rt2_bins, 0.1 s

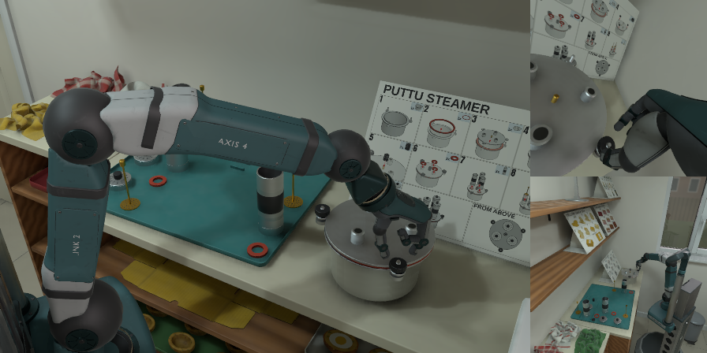R 563 -141 153, 0 0 -100, 96 -29 0, 20, tips 15 23 124, 15 71 125, 6 43 74. Base. Camera 60 -690 781, 35 75 -56, 90 -43 -2

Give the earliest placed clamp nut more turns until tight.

0 125 144 134 128 128 136 203 128 128 128 128 128 128 128 128 128 128 128 128
